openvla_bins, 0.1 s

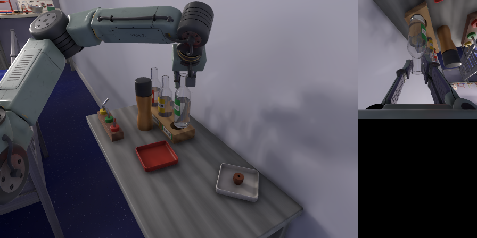R 15 -122 738, -8 31 95, -100 2 -9, 26. Base. Camera 1321, 3 -85 -52

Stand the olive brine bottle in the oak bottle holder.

126 127 132 129 116 120 1 128 128 128
